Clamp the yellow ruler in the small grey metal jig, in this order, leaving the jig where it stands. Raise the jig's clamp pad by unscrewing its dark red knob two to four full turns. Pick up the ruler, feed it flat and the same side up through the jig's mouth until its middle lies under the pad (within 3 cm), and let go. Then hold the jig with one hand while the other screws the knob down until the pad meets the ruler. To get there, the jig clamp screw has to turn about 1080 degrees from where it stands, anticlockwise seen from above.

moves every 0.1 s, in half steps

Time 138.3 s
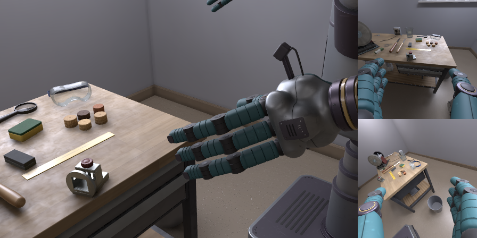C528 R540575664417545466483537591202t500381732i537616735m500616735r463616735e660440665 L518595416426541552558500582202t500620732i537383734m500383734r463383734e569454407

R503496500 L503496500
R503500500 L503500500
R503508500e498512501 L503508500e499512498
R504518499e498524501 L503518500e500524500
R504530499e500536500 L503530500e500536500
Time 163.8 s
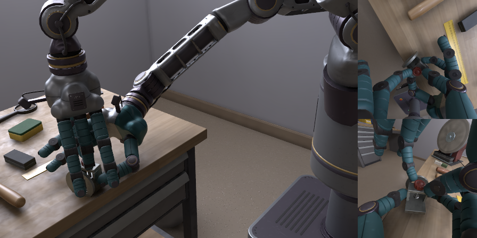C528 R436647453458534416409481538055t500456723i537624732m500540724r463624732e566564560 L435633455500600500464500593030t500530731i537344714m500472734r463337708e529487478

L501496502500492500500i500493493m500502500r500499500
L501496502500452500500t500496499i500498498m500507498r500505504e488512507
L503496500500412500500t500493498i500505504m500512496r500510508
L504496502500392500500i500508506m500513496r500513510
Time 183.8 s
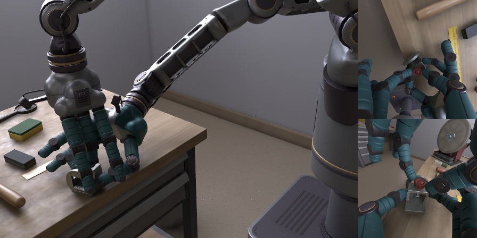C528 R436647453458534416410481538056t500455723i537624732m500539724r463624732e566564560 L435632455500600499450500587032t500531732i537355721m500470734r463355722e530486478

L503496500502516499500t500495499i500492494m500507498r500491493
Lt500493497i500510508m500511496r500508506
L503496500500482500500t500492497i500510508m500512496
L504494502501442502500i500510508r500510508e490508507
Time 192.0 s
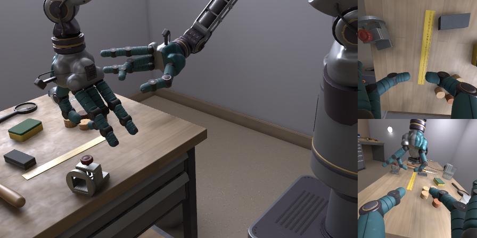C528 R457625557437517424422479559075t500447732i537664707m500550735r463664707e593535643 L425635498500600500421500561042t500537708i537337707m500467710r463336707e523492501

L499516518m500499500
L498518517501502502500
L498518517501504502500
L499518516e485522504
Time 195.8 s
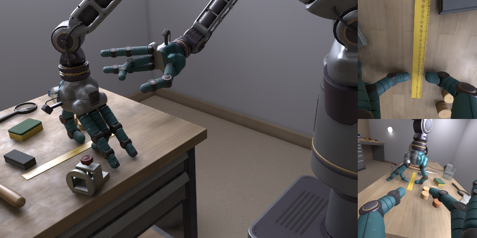C528 R458625556438517424422479559075t500447732i537664707m500550735r463664707e593535643 L423657505500600500423500564044t500537707i537336707m500465710r463338709e515504505

hold
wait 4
Lt500497500m500503500r500497497
Lt500491500m500509500
Lt500488500m500512500
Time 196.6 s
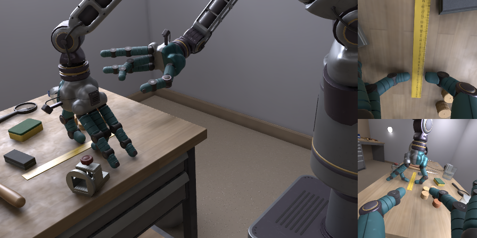C528 R458625556438517424422479559075t500447732i537664707m500550735r463664707e593535643 L423657505500600500423500564038t500535708i537336707m500468710r463339710e515504506

Lt500490500m500512500
Lt500492500m500505500
Lt500503499i500501501m500504498r500497497
Lt500500496i500508507m500509494r500501501
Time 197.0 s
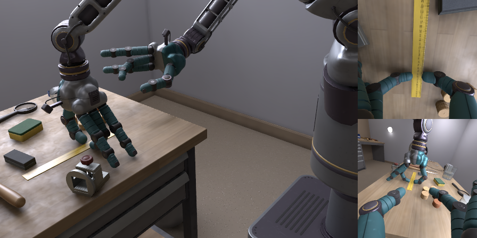C528 R458625556438517424422479559075t500447732i537664707m500550735r463664707e593535643 L423656505500600500423500564026t500528709i537336707m500474712r463340710e515504506

Lt500496495i500510508m500515492r500506505
L503494500t500493496i500510508r500510508
L503488500t500490496i500510508m500515494r500512509
L501484502501500502500i500510507r500511508
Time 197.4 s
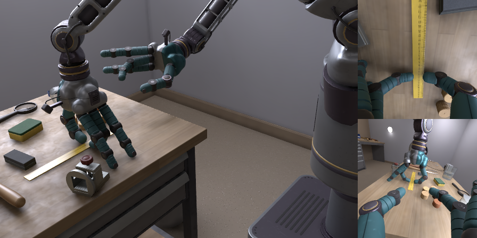C528 R458625556438517424422479559075t500447732i537664707m500550735r463664707e593535643 L423656505501600499423501564025t500531708i537345714m500477709r463345715e515504506

L501482502t500489495i500511507r500510507
L503478500i500511507m500515493r500511507
L503474500i500511507m500516492r500510507
L502468499i500511506r500509505
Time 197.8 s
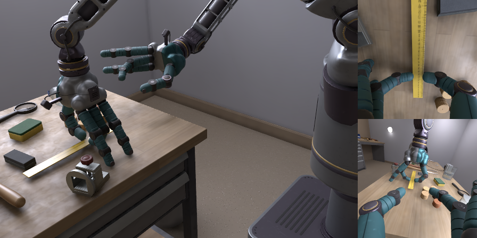C528 R458625556438517424422479559075t500447732i537664707m500550735r463664707e593535643 L423653505500600500423500564025t500530708i537358723m500477711r463358724e516501505

L502466499i500511506r500506503
L503468498i500510505r500502501
L504478499i500509504r500505502
hold
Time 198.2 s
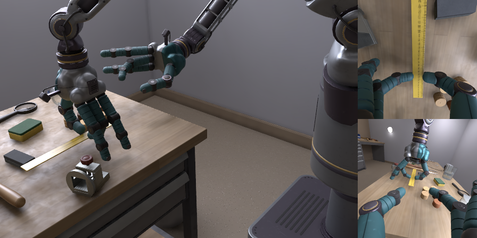C528 R458625556438517424422479559075t500447732i537664707m500550735r463664707e593535643 L423647505500600500423500564025t500530708i537373731m500477711r463365728e518498505

hold
L501494502r500505502
L508486507r500505502
L518476517
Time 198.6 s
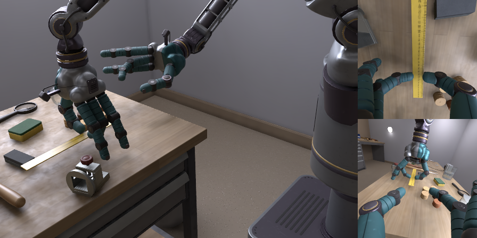C528 R457625556438517424422479559075t500447732i537664707m500550735r463664707e593535643 L424647506500600500423500564025t500530708i537376732m500477711r463373731e518498505

L537466533500498500500
L556462548499496498500
L572470554498490497500
L580482555497484492500
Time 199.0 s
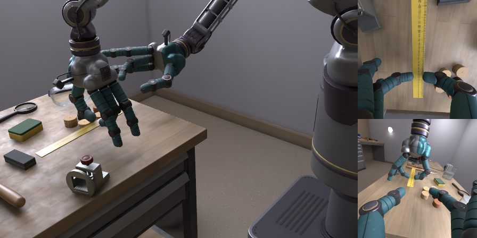C528 R458625556438517424422479559075t500447732i537664707m500550735r463664707e593535643 L434641514500600500421500561025t500530708i537376732m500477711r463374732e526489508

L584496552497482492500
L582502546497482492500e520482527
L576508536497484492500
L567512520497486492500
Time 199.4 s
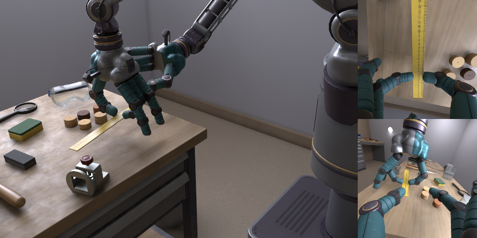C528 R458625556438517424422479559075t500447732i537664707m500550735r463664707e593535643 L450642523503600499413504550025t500530708i537376732m500477711r463374732e532482513

L558520504496488495500
L553526491496490498500e505500534
L544526482497490500500e504504542
L537522483497492500500e501508542
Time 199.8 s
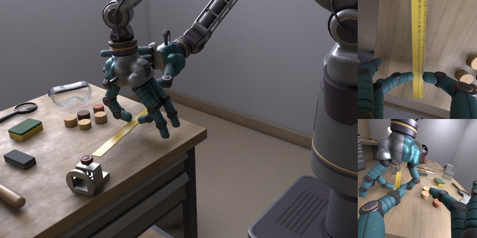C528 R458625556438517424422479559075t500447732i537664707m500550735r463664707e593535643 L461648523504600497409505542025t500530708i537376732m500477711r463375732e535480519

L525516484497494500500e498512534
L516510491497496500500e496512528
Le494512519
hold
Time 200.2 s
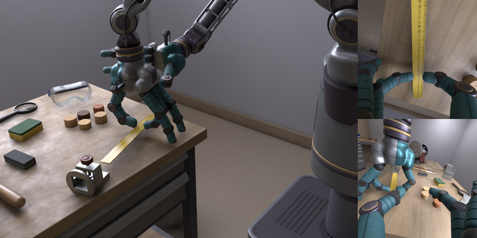C528 R458625556438517424422479559075t500447732i537664707m500550735r463664707e593535643 L464651520504600496408505539025t500530708i537376732m500477711r463375732e536480523

L502494499
hold
hold
L501496494
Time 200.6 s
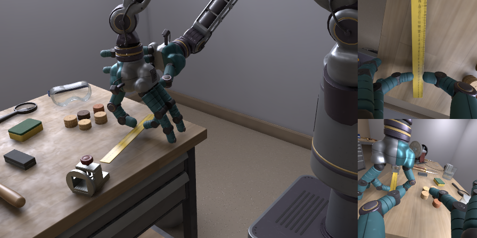C528 R458625556438517424422479559075t500447732i537664707m500550735r463664707e593535643 L464651520505600496408506539025t500530708i537376732m500477711r463375732e536480523

L499496488
L495496479
L494496475500502500500
L493496470
